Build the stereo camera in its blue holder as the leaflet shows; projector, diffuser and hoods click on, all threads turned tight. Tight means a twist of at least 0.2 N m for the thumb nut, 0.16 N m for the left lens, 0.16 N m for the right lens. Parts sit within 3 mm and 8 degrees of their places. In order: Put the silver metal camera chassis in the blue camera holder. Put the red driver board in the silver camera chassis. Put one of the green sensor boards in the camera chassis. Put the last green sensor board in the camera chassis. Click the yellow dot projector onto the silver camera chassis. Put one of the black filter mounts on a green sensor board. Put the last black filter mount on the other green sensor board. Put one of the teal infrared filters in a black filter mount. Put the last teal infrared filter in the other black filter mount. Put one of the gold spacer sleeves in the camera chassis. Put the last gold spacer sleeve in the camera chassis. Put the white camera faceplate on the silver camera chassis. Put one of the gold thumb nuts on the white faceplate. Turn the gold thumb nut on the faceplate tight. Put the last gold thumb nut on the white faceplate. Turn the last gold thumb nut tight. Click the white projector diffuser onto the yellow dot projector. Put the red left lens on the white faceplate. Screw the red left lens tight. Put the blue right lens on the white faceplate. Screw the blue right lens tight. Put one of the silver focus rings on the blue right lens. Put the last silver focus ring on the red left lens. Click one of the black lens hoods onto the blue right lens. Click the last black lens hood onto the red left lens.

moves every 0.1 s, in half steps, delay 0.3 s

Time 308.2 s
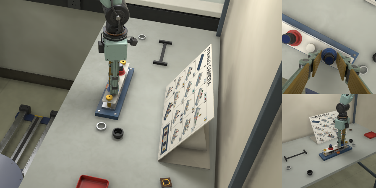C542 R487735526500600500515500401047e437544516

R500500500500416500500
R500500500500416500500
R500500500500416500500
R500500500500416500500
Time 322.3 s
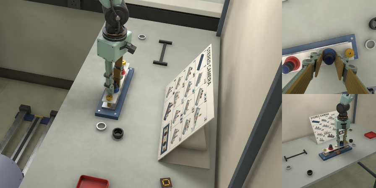C542 R487735526500600500448500414036e437544516

R500498503501586501500
R500498503500584500500
R501498501501586499500
R501498501501574499500
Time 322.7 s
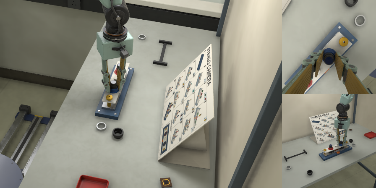C542 R487735526500600500405500468036e437544515

R500500500500496500500
hold
hold
hold
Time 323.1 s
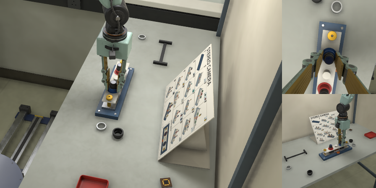C542 R487735526500600500403500525036e437544515

hold
R500500500500500500510
hold
hold
hold
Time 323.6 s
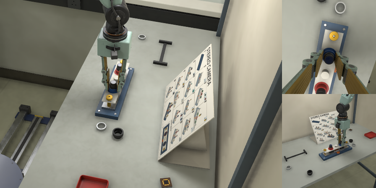C542 R487735526500600500401500512036e437544516

hold
hold
R500488500
R499474499500500500509
R499448496
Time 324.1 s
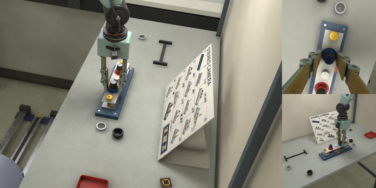C542 R487735526500600500401500512046e437544516

R498430489
R490434457500502500500
R482454421
R477480399500504503500
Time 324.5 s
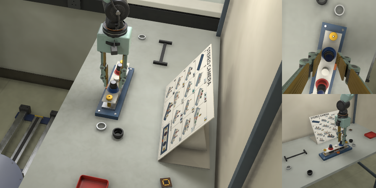C542 R487728525500600500401500512051e433540515

R476492394500504503500
R477512396499504501500
R479530400497504500500
R479558416496504501500
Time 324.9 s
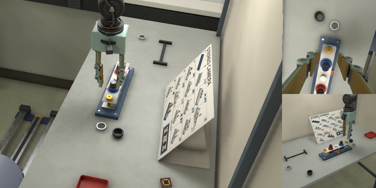C542 R483719509500600501401500514055e425532505

R486578434496504501500
R490586460496504501500
R494576479497504500500
R497554494
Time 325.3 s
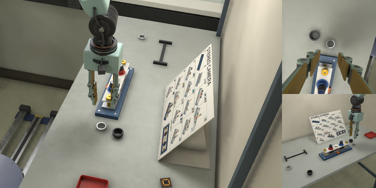C542 R479727490500600501401500516055e428534491

R500534497
R500516500
hold
R500500500
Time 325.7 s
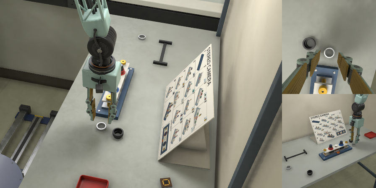C542 R478741486500600501402499518055e439544487

hold
R500502500
R500512500
R499522501
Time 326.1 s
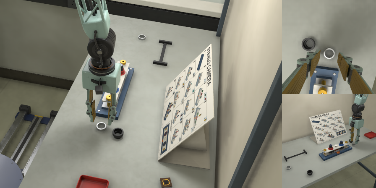C542 R478742486500600500402500518055e441546488

R497534500
R497540500
R500536500499502499500
R500522500
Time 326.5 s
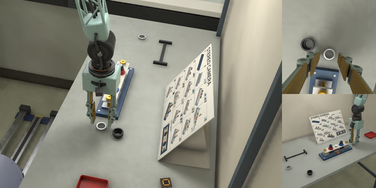C542 R478745486500600500402500518055e442547488

hold
R500502500
hold
R500500500500500500460
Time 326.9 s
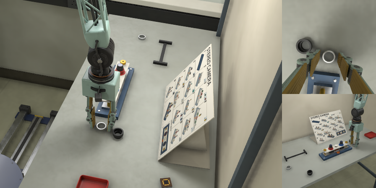C542 R478751486500600499402500519055e447553488

R500500500500500500460
R500500500500500500460
hold
R500500500500500500460
R500500500500500500490
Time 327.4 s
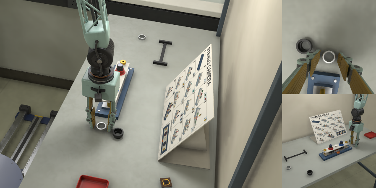C542 R478751486500600499402500519055e447553488

R500500500500500500490
R500500500500500500490
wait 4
R500490500
R500474500
R500448503
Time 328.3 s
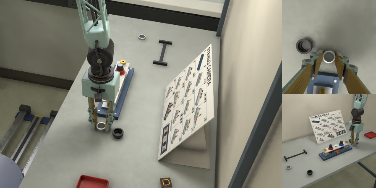C542 R478751486500600499402501519038e447553488

R500428506
R502410514
R506404524
R511406542
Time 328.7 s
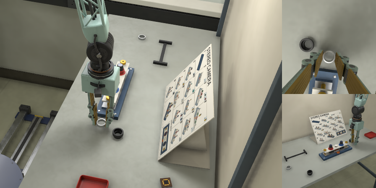C542 R478744487501600499402501519038e443548488

R515418557
R519440577
R525464592
R527488600
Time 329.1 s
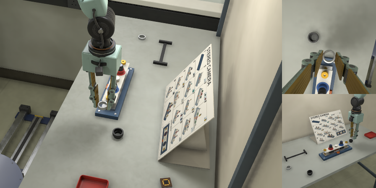C542 R479727491501600499402502519038e429535492

R526502602
R523512590
R518514573
R512518546
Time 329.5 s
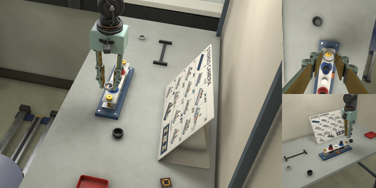C542 R484718512500600498402501519038e424531504

R506518524
R502512509
R500504503503500500500
hold
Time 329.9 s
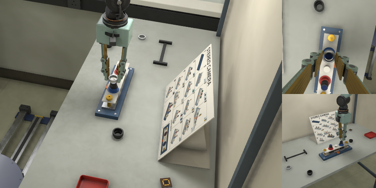C542 R487721525500600498402500519038e427535514

hold
hold
R500504500
R500510503
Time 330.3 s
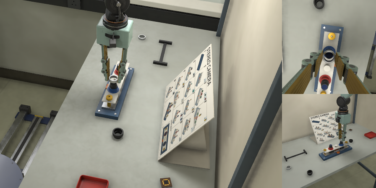C542 R487722525500600500402500519038e428536514

R500512503
R499512501
R500512500
R500514500
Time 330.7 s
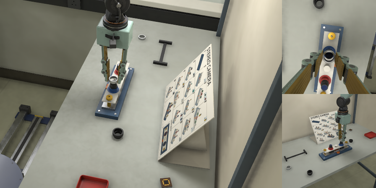C542 R487723526500600500402500519038e429536514

R500512500
R500510500
R500510500
R500512500
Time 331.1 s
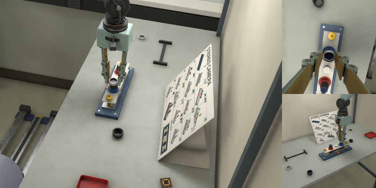C542 R487726526500600499402500519038e430538514

R500512500
R500512500
R500512500
R500512500
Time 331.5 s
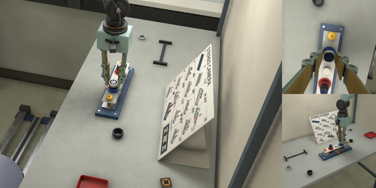C542 R487728526500600500402500519038e432539515

R500512500
hold
hold
R500502500500500500510
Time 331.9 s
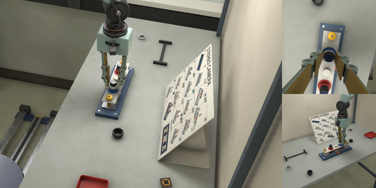C542 R487731526500600499402500519038e434541515

hold
hold
hold
hold
hold
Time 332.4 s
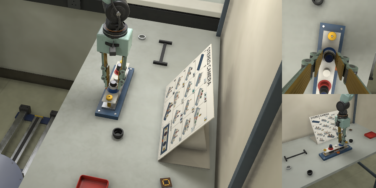C542 R487731526500600500402500519044e434541515

R500488500
R500476503500500500507
R505462523500498500500
R513460550
R521468579500496500500
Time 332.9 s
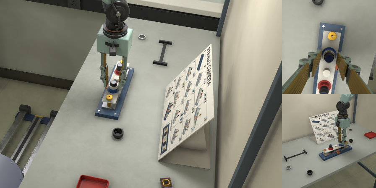C542 R487731526500600500402500519049e434541515

R526480596500496500500
R528494604500496500500
R528498607501496501500
R528500607503496500500
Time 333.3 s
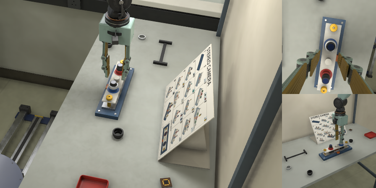C542 R489723535500600500402501518056e429538520

R528502607503496500500
R528502607
R528502607504496499500
R528502607504496499500
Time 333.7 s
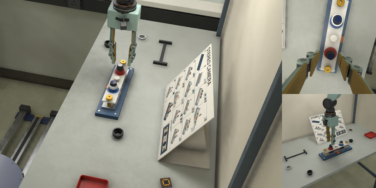C542 R495722557499600498401500515056e430542533

R528500607503496497500
R528502607503496497500
R528502607503496497500
R530502606504496499500
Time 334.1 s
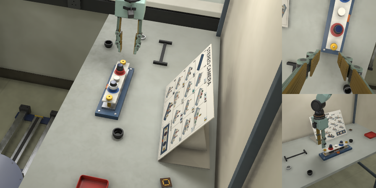C542 R500722579499600498401499512056e431549545

R528502607504496499500
R527502606504496499500
R528502607503496497500
R530502606503496497500
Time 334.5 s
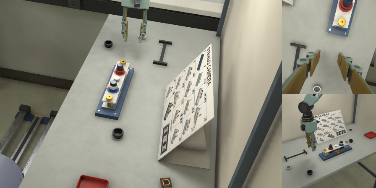C542 R506722601499600498400499509056e433557558

R530506606503496497500
R528514604504496496500
R528528602504494496500
R525552589
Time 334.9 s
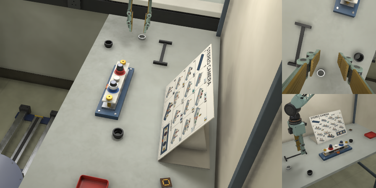C542 R512722623499600498400499507056e435568570

R520574572504496499500
R512582546
R509576524504498496500
R504554510504498496500
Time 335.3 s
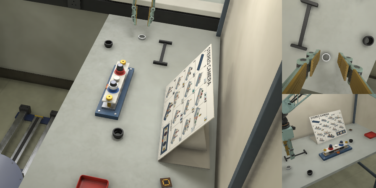C542 R517727644499600498400499503056e437584582

R501536501
R501516499
hold
hold
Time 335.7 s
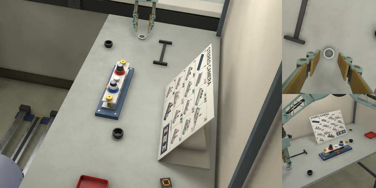C542 R519742651499600498400499502056e441597588

hold
R500508500
R499518499
R499530499
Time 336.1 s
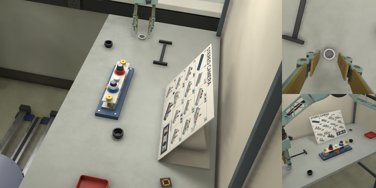C542 R519744651500600499400500502056e441597588

R499534499
R500530500
R500518500
R500506500501500499500
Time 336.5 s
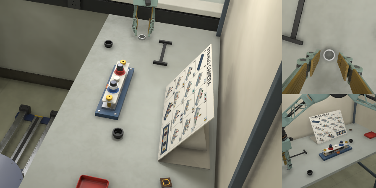C542 R519747650500600500400500502056e442599588

hold
hold
R500500500500500500460
R500500500500500500460
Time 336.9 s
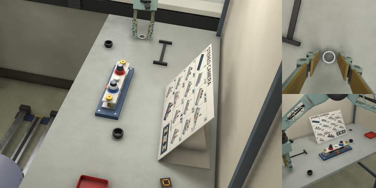C542 R518752650500600500400500502056e442601588

R500500500500500500460
R500500500500500500460
R500500500500500500461
hold
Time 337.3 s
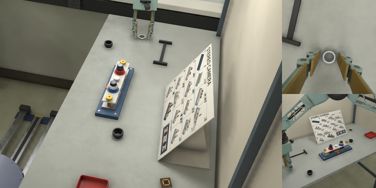C542 R518752650500600500400500502050e442601588

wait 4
R500488500
R500472500
R499444499
R497424494
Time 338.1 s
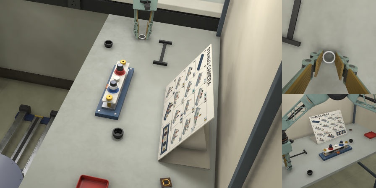C542 R518752650500600500400500502038e442601588

R495404486
R493396474
R488402457
R485414440
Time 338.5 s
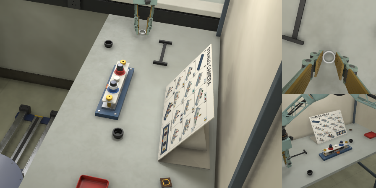C542 R518742650501600501400501502038e440594586

R479436418
R474458404
R472480396
R472492393
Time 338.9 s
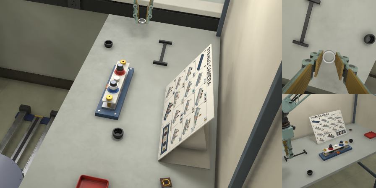C542 R516722642502600501400502501038e435576578

R472500393
R471502391
R471500391
R471500391
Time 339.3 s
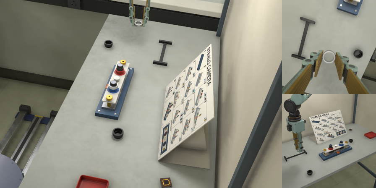C542 R511716621502600502400502501038e431561566

R472500393
R472500393
R472500393
R471502391
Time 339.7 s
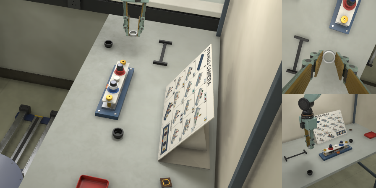C542 R505716599502600502400501502038e429551554

R471504391
R472508396
R475516408
R482524427
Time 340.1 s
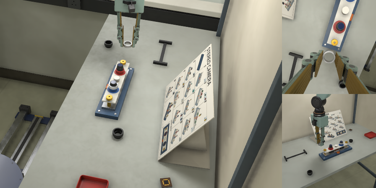C542 R499716577501600502400501501038e427543541

R488528454
R494524479
R499514493
hold
